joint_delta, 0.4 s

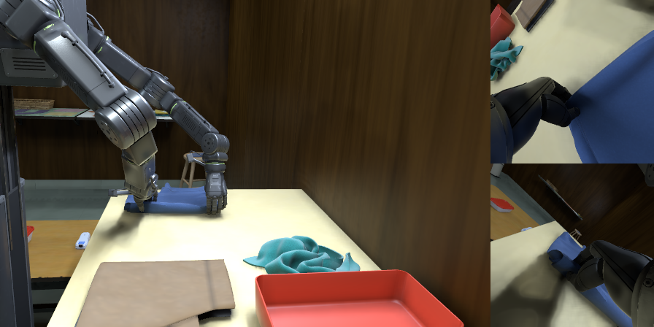R joints 49 23 -118 89 70 5 -27, 280 64 16, 0 35 -94, 0 94 35, 2, tips 12 39 100, 13 54 105, 3 53 105, -11 51 102, -23 51 92. L joints 54 16 -93 57 80 -50 -49, 488 61 16, 0 34 -94, 0 94 34, 2, tips 15 -37 102, 17 -52 105, 4 -51 105, -11 -48 103, -24 -47 92. Torso joints 863. Base. Camera 382 -1175 454, 16 96 -23, 99 -16 4

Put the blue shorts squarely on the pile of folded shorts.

R472514550514497450478498t506524485i503479492m502490496r501495498l500500500 L504509502516499499505498t504469480i500524489m500510495r500503499l500501500 B500500500
